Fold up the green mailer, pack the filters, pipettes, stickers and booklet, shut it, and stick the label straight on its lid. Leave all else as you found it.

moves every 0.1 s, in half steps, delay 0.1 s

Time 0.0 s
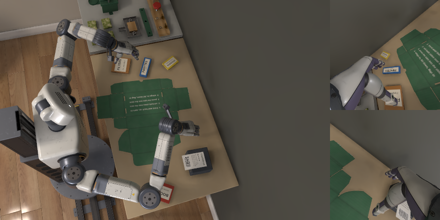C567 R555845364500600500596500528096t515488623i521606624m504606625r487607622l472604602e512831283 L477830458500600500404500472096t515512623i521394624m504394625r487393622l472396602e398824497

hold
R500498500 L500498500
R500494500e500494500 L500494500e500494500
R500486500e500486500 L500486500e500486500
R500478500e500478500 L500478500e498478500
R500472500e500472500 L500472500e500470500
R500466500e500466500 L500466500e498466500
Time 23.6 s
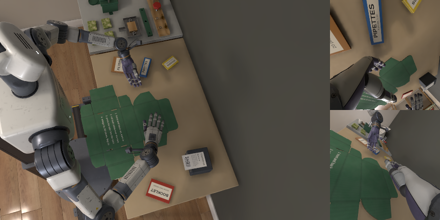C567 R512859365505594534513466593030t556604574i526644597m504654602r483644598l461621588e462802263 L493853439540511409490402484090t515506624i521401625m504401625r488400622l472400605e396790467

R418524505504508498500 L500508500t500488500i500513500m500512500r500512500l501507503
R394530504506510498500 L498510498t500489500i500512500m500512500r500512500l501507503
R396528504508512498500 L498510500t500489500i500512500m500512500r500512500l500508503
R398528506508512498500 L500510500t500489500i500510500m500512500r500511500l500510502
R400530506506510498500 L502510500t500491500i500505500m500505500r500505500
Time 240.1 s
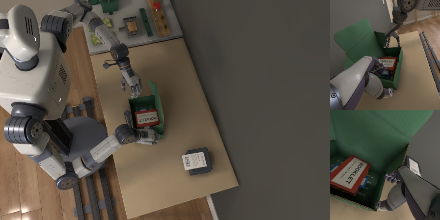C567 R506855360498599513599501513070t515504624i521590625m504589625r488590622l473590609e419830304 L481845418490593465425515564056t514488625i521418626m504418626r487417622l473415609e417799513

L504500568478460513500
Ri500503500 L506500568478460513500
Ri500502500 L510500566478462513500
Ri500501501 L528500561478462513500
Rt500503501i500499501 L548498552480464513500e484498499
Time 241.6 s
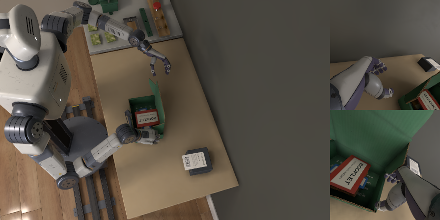C567 R507855360497599512599501513073t514503624i521594625m504587625r488590622l473590609e419830304 L525838443515564425402500480056t514488625i521418626m504418626r487417622l473415609e419806508

L466498449500498504500
L455500462500500506500
Rt500510500 L457500464500502504500
Rt500507501m500501500 L466498457500508498500t501501500
Rt500504501i500494501 L480496449502516490500
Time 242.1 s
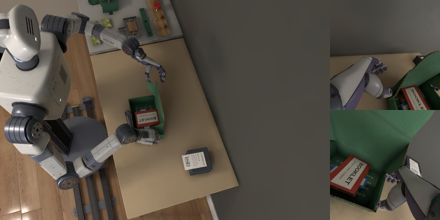C567 R507855360497599512599501513070t515506624i521594625m504587625r488590622l473590609e419830304 L516837430515564425403497478054t514486625i521418626m504418626r487417622l473415609e413814501

Rt500502500i500495500 L492496448505522484500t502504500
Rm500501500 L500496456507526480500t503505500
L501496470509528478500
Rt500502500 L501496480511530478500t503504500
Rt500501501 L499496484511530478500
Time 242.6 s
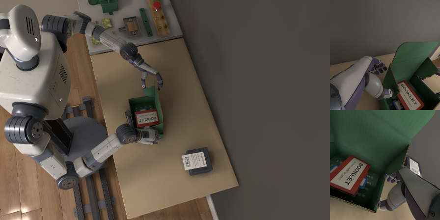C567 R507855360497599512599501513071t515505624i521594625m504588625r488590622l473590609e420830305 L512835419510566426401512498056t514489624i521418626m504418626r487417622l473415609e417812502

Rm500501500 L499496486511530478500
L497496486511530478500t502500500
Ri500496501 L495498486513526476500
L489502486513524474500t502499500
Rt500502500 L475508485509516474500
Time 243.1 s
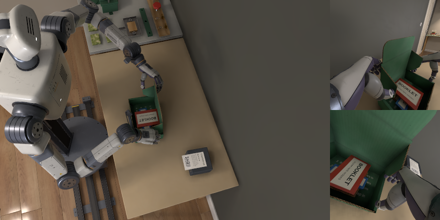C567 R507855360497599512599502513071t515505625i521593625m504589625r488590622l473590609e420830305 L511834416505573431409531526059t515491624i521417626m504418626r487417622l473415609e427800511

Rt500504500i500495501m500499500 L466514487507508474500t501498500i500501500m500501500r500504500l500504500
Rt500506500i500494501 L458520486507502476500t500493500i500503500m500502500r500506500l500506500
L460524487505500480500t500489500i500506500m500503500
Rt501504500i499495500 L474518489502500488500t501489500i501507500
Rt501503500 Lt501494500i501505500m500501499
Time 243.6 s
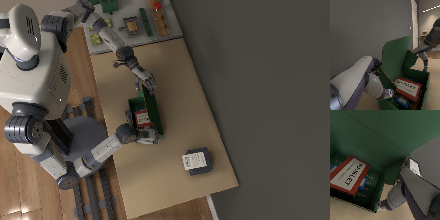C567 R507855360497599512599501513070t514505624i522594625m504588625r488590622l473590609e420830305 L502837413517575436420548535055t514488624i520416625m504420626r487422622l473420609e420801511

Rt501501500i499495500m500501500 Lt501499500i501503500
Lt501502500m500499500
Ri500496501 L502504496t501502500i501502500
R496528496502500504500t501501501 L490516498500498506500t501500500i500501500
R498530494510500506500 L472536499497496514500t500499500i499500500m500501500
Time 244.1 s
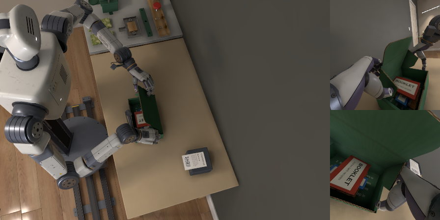C567 R507855360497599512599502513071t514505624i521594625m504589625r488590622l473590609e420830305 L501838413519574436421550535053t514486624i520417625m504420625r487423622l473421609e418802511

R498530492518500509500 L458548498503496522500t500501500i500498500m500499499r500498500l500498500
R498530492520500509500 L456546498517502527500t501503500i500498500m500497499r500495500l500495500
R498530492520500509500t500503500 L464536497529508529500t501512500i500491500m500491500r500487500l500488499
R498530492518500509500t500505500i499496501m500499500 L474528495535510531500t501519500i500482499m500482499r501479501l500483496
R498530494514500507500 L485520485535510533500t501520499i501481498m500474499r501473499l500484495
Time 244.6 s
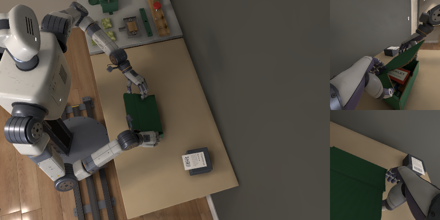C567 R508855359494596527599503514072t516504625i523592625m504589625r488590622l473590609e418830302 L491847413505582444414533540064t514491624i520411625m504413625r487416622l473414609e412806509

L493512476531510535500t501515498i501490498m500478498r501476496l499487494
Rt499504500 L499508466529512535500i501498500m501486499r500484495
Rt499503500i498497500m500501500 L500508456531516531500m501495500
L496508444531520517500t500501500m501501501r499505502
Rt499502500 L492508434532524497500i500502501m501506502r499509503
